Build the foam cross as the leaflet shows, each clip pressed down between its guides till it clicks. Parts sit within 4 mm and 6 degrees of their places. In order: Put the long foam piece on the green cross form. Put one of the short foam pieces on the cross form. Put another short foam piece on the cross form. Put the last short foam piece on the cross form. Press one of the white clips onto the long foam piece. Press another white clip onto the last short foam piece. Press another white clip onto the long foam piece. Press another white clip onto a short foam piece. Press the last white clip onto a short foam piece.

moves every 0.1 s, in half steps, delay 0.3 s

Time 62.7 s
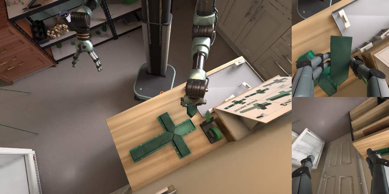C569 R407675366485580442599508486126t500425646i512574647m488574647e421642478 L550697314517599505598484484042t500528644i512470646m488470647e560646389

L486512449498562499500
L487518447500562500500
L487532445500562500500
L489542447497558501500
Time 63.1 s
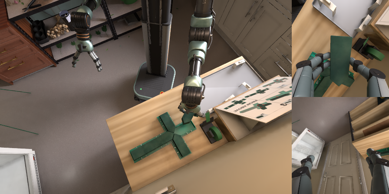C569 R407675366485580442599508486126t500425646i512574647m488574647e421642478 L547699303517599497582485444042t500528644i512470646m488470647e555643383

L493546466497540501500
L498540482499522502500
L499524496500510500500
hold
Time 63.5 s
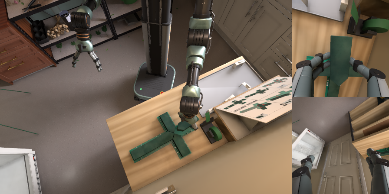C569 R407675366485580442599508486126t500425646i512574647m488574647e421642478 L544707291514599491551485416042t500529644i512470646m488470647e551640375

hold
hold
L503502499503498503500
L504504495507498505500
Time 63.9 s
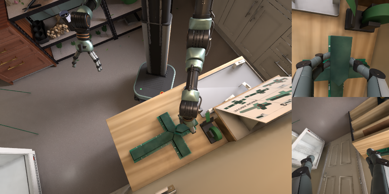C569 R407675366485580442599508486126t500425646i512574647m488574647e421642478 L544711289513599490545485412042t500528644i512470646m488470647e550638372

L502508494507500505500
L498512499505500504500
L496516501
L492516499
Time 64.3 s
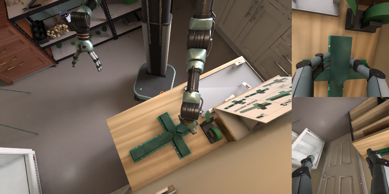C569 R407675366485580442599508486126t500425646i512574647m488574647e421642478 L544712289512599493546489412042t500529644i512470646m488470647e551636370

L490516499500500500500t500477493i500521494m500522493
L494518500
L498520499
L499524502
